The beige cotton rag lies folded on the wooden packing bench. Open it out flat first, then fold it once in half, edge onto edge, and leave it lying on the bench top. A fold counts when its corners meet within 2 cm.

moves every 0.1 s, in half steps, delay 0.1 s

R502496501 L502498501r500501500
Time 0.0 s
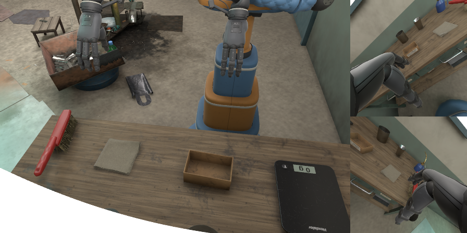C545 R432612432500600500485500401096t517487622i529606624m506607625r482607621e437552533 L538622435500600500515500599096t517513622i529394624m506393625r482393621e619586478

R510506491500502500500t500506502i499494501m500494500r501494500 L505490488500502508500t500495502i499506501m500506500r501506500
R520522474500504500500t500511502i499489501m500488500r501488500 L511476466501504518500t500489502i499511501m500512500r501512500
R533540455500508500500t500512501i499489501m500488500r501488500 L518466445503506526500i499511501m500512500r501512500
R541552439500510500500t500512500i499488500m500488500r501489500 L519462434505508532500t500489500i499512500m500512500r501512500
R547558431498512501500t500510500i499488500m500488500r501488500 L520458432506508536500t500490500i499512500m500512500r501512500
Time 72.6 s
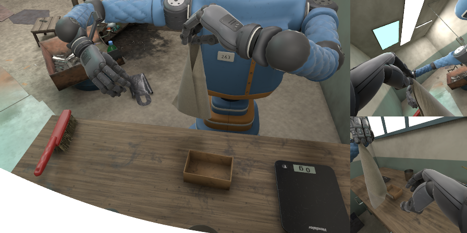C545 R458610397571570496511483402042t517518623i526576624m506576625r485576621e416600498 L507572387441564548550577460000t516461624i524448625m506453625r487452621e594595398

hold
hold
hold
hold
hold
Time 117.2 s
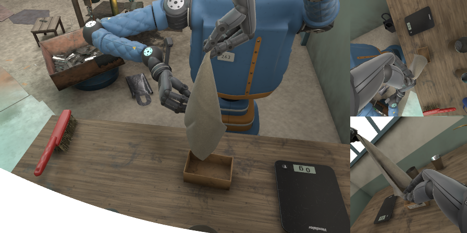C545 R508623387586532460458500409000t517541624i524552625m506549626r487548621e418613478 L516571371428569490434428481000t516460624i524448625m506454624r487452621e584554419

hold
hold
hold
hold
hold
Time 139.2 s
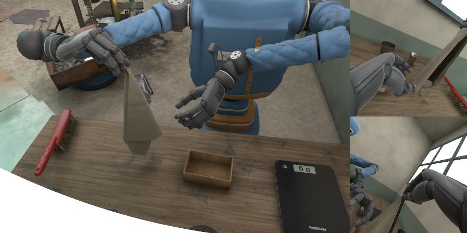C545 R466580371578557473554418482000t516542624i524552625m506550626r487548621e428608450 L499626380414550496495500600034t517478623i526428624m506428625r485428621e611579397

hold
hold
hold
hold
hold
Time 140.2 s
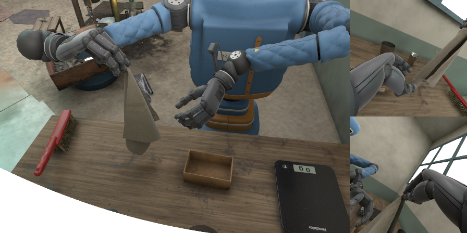C545 R466580371578557473554418482000t516542624i524552625m506550626r487548621e428608450 L499626380414550496495500600034t517478623i526428624m506428625r485428621e611579397

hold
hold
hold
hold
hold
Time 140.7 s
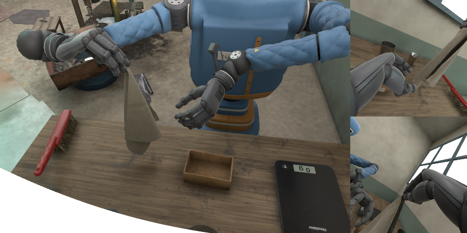C545 R466580371578557473554418482000t516542624i524552625m506550626r487548621e428608450 L499626380414550496495500600034t517478623i526428624m506428625r485428621e611579397

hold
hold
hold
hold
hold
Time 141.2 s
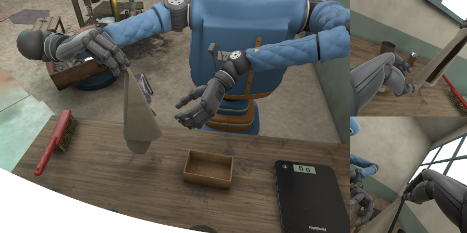C545 R466580371578557473554418482000t516542624i524552625m506550626r487548621e428608450 L499626380414550496495500600034t517478623i526428624m506428625r485428621e611579397

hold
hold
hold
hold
L485500513493494504500m500501500e476524496
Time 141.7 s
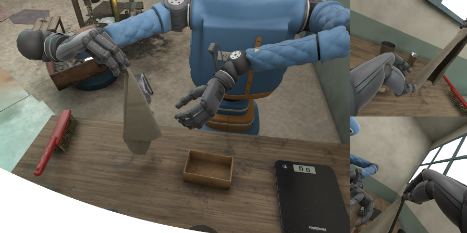C545 R466580371578557473554418482000t516542624i524552625m506550626r487548621e428608450 L499626380414550496495500600034t517478623i526428624m506428625r485428621e611579397

L467500524488486508500t500496500i500504500m500505500r500504500e453552495
L455502531482482511500e435572498
L452500534481480514500t500496500m500505500r500504500e424582505
L448506529483482513500t500496500i500503500r500503500e425588513
L449508519486486510500t500499500i500500501m500501500e435584518
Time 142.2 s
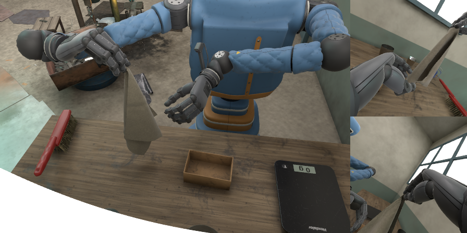C545 R466580371578557473554418482000t516542624i524552625m506550626r487548621e428608450 L489626386412542479482511598026t517474623i525432624m506433625r486432621e597592397

L456510506491492507500t500493498i500504499m500502499e455570517
L463512494t500501500i500499500m500501500e471556514
L473508491t500495499i500503499m500502499r500505500e482538511
L482506495t500502501i500500501m500499500r500500501e488526510
L493502498t500498500i500501500m500501500r500504500
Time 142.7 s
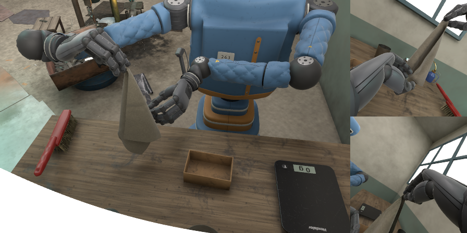C545 R466579371578557473554418482000t516542624i524552625m506550626r487548621e428608450 L477629386411536471475516595020t517471623i525433624m506435624r486435621e586609401

Lt500493498i500504499m500503499r500503500
Lt500502500i500501500m500499500r500498500
Lt500503501i500499501
Li500498501
Lm500499501
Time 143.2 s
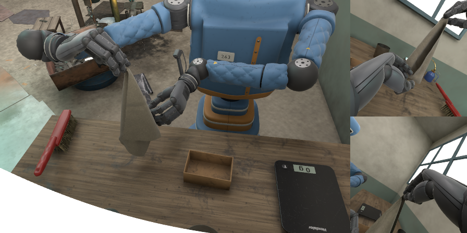C545 R466580371578557473554418482000t516542624i524552625m506550626r487548621e428608450 L476630386411536471475516595018t517470623i525435624m506435624r486436621e585611402

hold
L502496499
hold
hold
hold
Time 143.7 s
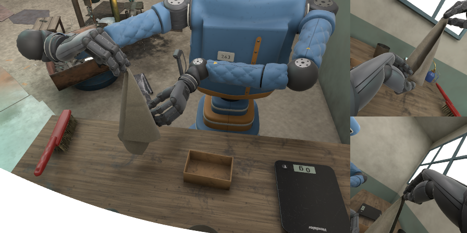C545 R466580371578557473554418482000t516542624i524552625m506550626r487548621e428608450 L476630386411536471475516595021t517472624i525435625m506434625r486434621e585611402

hold
hold
hold
hold
hold
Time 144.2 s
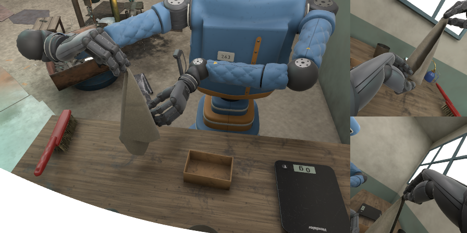C545 R466580371578557473554418482000t516542624i524552625m506550626r487548621e428608450 L476630386411536471475516595021t517472624i525435625m506434625r486434621e585611402

hold
hold
hold
hold
hold
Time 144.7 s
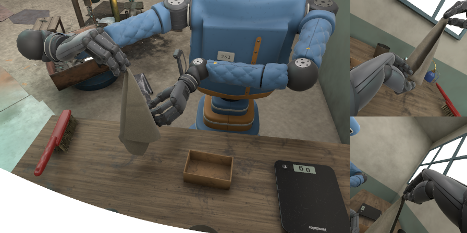C545 R466580371578557473554418482000t516542624i524552625m506550626r487548621e428608450 L476630386411536471475516595021t517472624i525435625m506434625r486434621e585611402

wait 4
R503496503499500496500 L505496505e502510499
R503498503498500492500e506516492 L510494506e506516498
R502498501498500492500e508522492 L510494506e508518500
R502498501498500492500e508520492 L510494506e506518500
R503498503498500492500e509520493 L510492507e506518500
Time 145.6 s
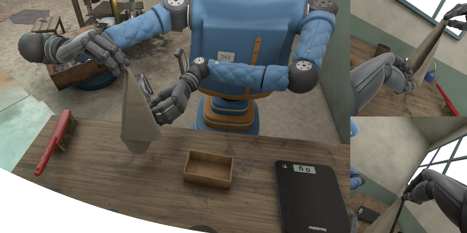C545 R466579371580554473551416483000t516542624i524552625m506550626r487548621e429611450 L477630386411536471475516595021t517472624i525435625m506434625r486434621e586613401

R503498503495500491500e509518493 L510492507e506518500
R503498503495500491500 L510494507e507518502
R501498504498500492500e510518491 L510494506e507518502
R501496504498500492500e511522488 L510494506e506518500
R502500501497500490500e510520491 L510494506e506518500
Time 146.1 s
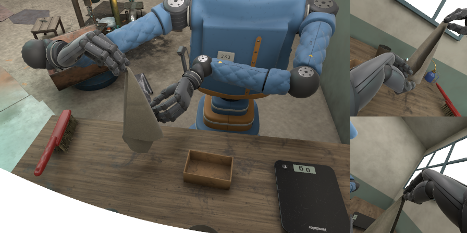C545 R466579371584546471544411485000t516542624i524552625m506550626r487548621e430616449 L479628388411536471475516596021t517472624i525435625m506434625r486434621e588618402

R502498501497500490500e510518493 L510494506e505518503
R503496503498500492500e512516490 L508492508e505518503
R503498503499500496500 L507494504
hold
R503496503
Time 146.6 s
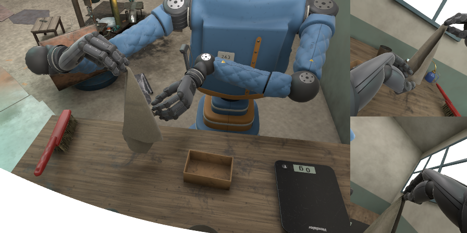C545 R466580371587539470537408487000t516542624i524552625m506550626r487548621e432621449 L481628388411536471475516595021t517472624i525435625m506434625r486434621e590622402

hold
hold
hold
hold
hold
